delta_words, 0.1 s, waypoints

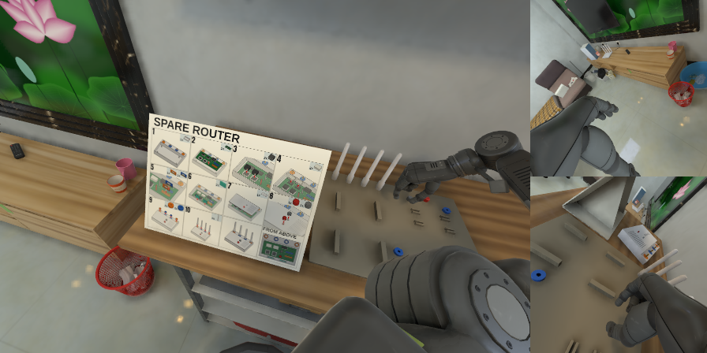R 442 460 402, -1 100 -1, -95 0 32, 16, tips 15 25 124, 15 68 126, 6 43 74, -10 40 66, -21 39 60. L -484 204 -153, 0 100 0, 76 0 -65, 96, tips 15 12 123, 21 -106 124, 4 -106 125, -13 -107 122, -28 -104 102. Base. Head -39 40. Camera 531, 5 70 71, 100 -7 0

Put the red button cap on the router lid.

R right 63 down 2 away 25 cw 10 open 1t500500500i500500500m500500500r500500499l500501500 L near 1 tipaway 0 B500500500 E503499
